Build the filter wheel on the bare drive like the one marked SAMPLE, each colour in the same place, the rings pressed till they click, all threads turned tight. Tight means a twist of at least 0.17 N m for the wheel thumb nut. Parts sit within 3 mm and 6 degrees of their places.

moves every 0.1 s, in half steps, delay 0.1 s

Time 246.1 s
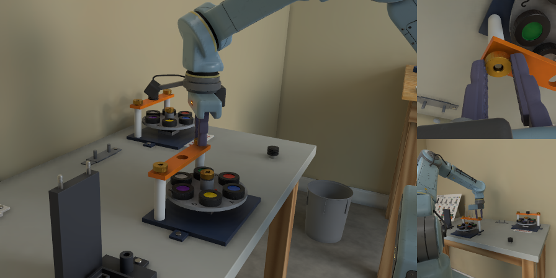C519 R499569442500600500519500402021e557486395

R498498502500492500500
R493500503500450500500
R488500500500406500500
R488500496500390498500
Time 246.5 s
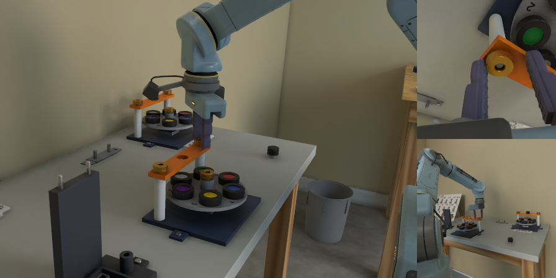C519 R497569442500600500562500422034e558483400

R489500490500388498500e509480536
R492500489500386500500e509482534
R494500487500384500500
R500500486500386498500
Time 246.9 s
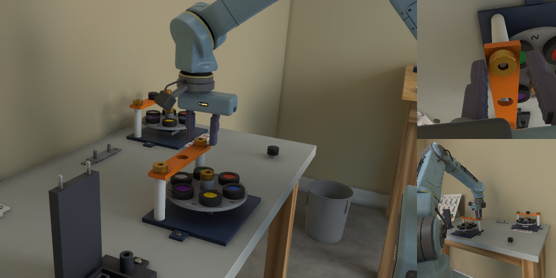C519 R496569440500600500599500486034e560479409

R506500489500394498484
R507498493500434500500
R504500499500476500500
hold
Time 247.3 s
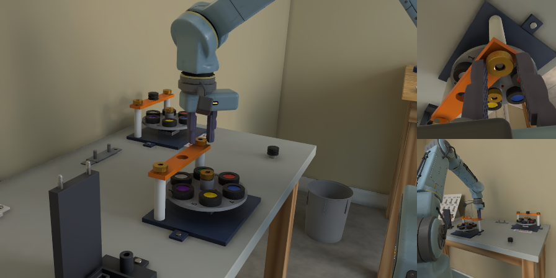C519 R497568438500600500593500537023e562476414

R502502500500502500492
hold
hold
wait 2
R500502502500516500500
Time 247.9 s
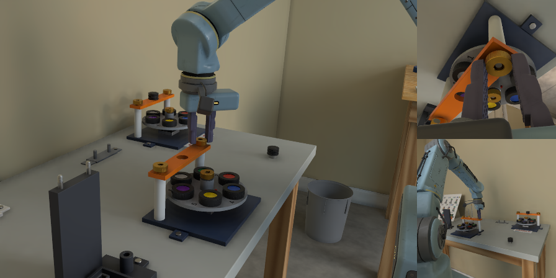C519 R497568439500600500593500536022e562476413

R500502502500532500500
R499500504500538500500
R499500504500538500500
R499500504500540500504
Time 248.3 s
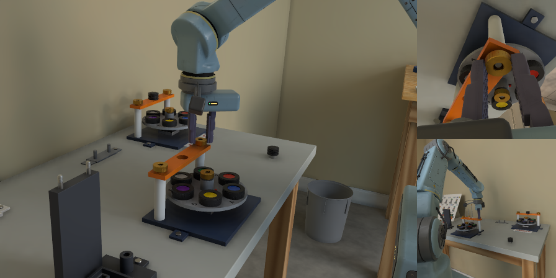C519 R497568439500600500599500511021e561477411

R499500504500540500500
R499500504500538502500
R500500500500490500500
hold
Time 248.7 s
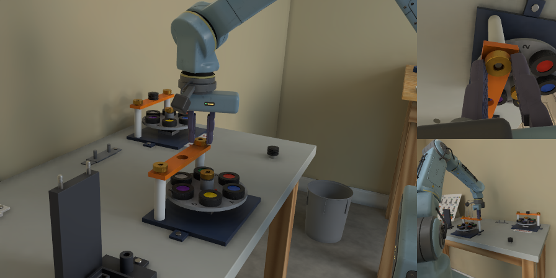C519 R497568440500600500600500496022e561477410

hold
R500500500
hold
R500500500500502500490
R500500502500510500500
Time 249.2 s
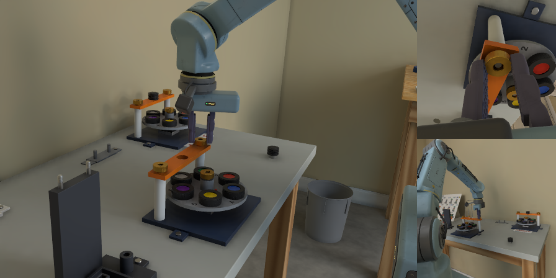C519 R497568440500600500600500500021e561477410

R500500502500516500500
hold
hold
hold
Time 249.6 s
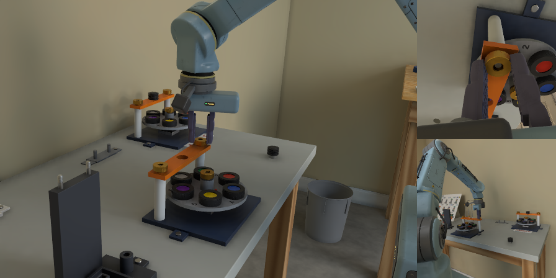C519 R497568440501600500600499494021e561478410

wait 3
R498502500
hold
hold
R498502502500508500500
R498502502500512500500
R498502502500510500500
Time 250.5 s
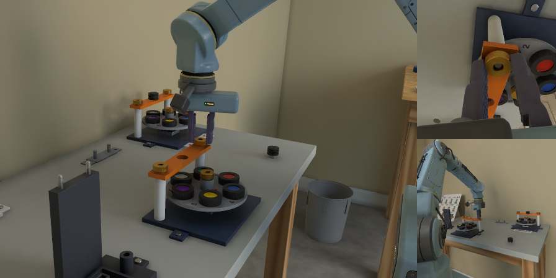C519 R497568440501600500599499490021e560478409

hold
hold
R498502500500502502510
R496502501500502502508
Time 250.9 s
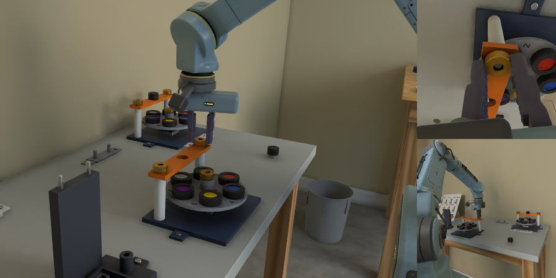C519 R497569440500600500599500488025e560478409

R496500501
R498494500
R500478500
R505464505500498500508
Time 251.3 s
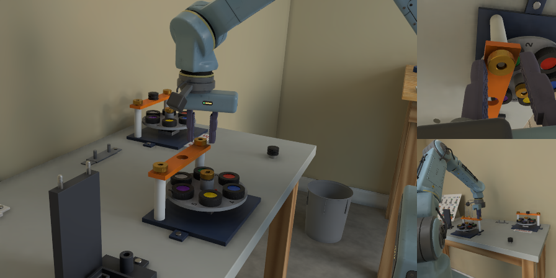C519 R496566440500600500599500488029e561477410

R530466529500484500500
R556482557500470498500
R576500576500460498500
R585514585500452500500
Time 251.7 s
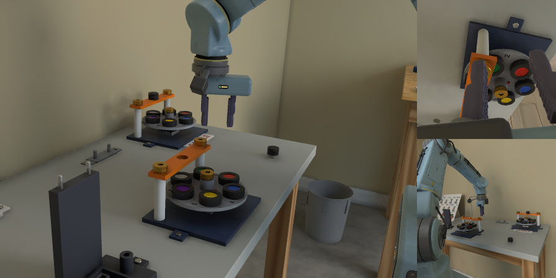C519 R507562451501600500600499508037e568470417

R590522590500450500500
R589528586500452500500
R587536583500454498500
R585540585500454498500
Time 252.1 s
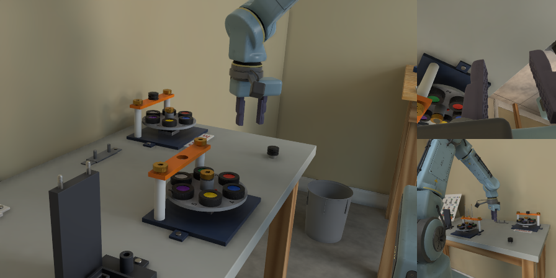C519 R526569470500600500590500543037e575465432

R576550576500458500500
R567556564500464500500
R546554545502476498500
R523544524502488500500e482518526
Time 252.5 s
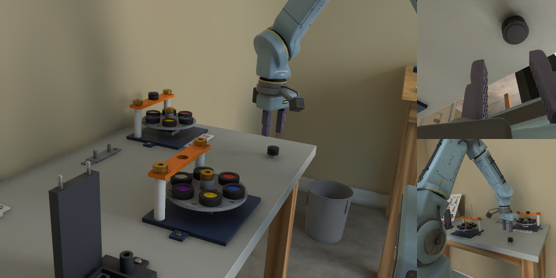C519 R540580485500600500576500566037e575467445

R509526507500494500500
R504508503
R500500500
hold
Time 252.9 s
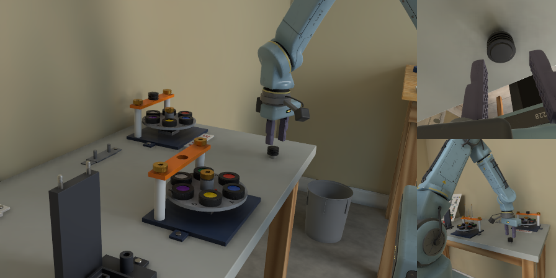C519 R541583486500600500574500568037e573469447

hold
hold
R498508502
R498518502
R498528502
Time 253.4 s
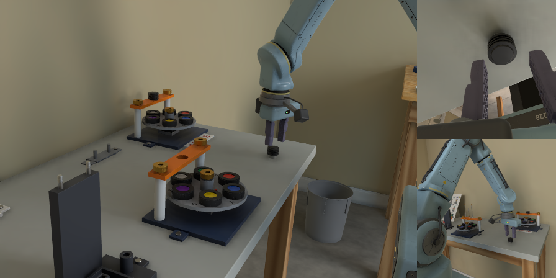C519 R541585486500600500574500567037e572470447

R500532502
R500524500
R500514500500500500485
hold
